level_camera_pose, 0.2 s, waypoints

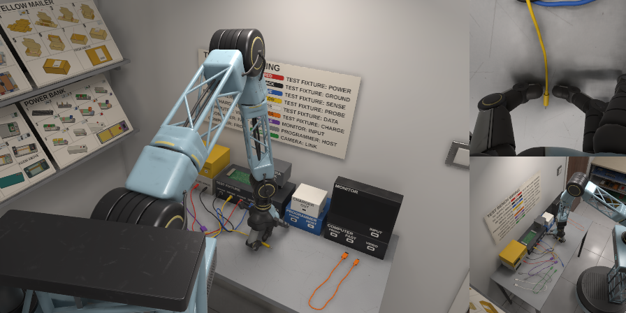R 117 972 992, 4 100 4, 63 -5 77, 15, tips 0 -21 157, 30 125 157, 0 18 160, -30 124 158. Base. Camera 975, 1 52 86, 100 -2 0
R529743498504600504563495577015t500500500i500500500m500500500r500500500 B500500500

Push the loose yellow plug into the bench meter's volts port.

R529743498504600504563494577009t500503501i500501499m500495500r500501500
